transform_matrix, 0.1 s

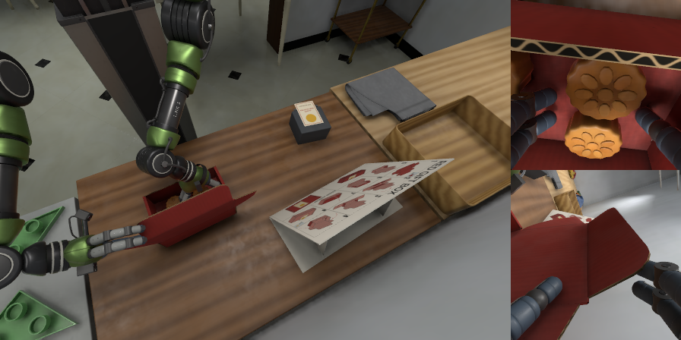R 517 -109 231, 21 98 -1, 21 -3 98, 64, tips 0 -40 145, 12 41 147, -12 41 147. L 415 27 22, 28 -3 -96, -2 100 -4, 72, tips 0 46 146, 12 -43 147, -12 -44 147. Base. Camera 710 39 736, -40 24 -88, 46 89 3
right matrix: -0.957 0.205 0.206 0.517 0.203 -0.033 0.979 -0.109 0.208 0.978 -0.010 0.231; gripper: 0.064; thumb: 0.000 -0.040 0.145; index: 0.012 0.041 0.147; middle: -0.012 0.041 0.147
left matrix: -0.959 -0.023 0.283 0.415 -0.033 0.999 -0.031 0.027 -0.282 -0.039 -0.958 0.022; gripper: 0.072; thumb: 0.000 0.046 0.146; index: 0.012 -0.043 0.147; middle: -0.012 -0.044 0.147
base: 0.000 0.000 0.000

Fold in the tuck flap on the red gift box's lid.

right matrix: -0.980 0.005 0.200 0.510 0.200 -0.038 0.979 -0.109 0.012 0.999 0.036 0.225; gripper: 0.067; thumb: 0.000 -0.042 0.145; index: 0.012 0.041 0.146
left matrix: -0.960 -0.023 0.279 0.413 -0.032 0.999 -0.029 0.029 -0.279 -0.037 -0.960 0.006; thumb: 0.000 0.043 0.146; index: 0.012 -0.049 0.149
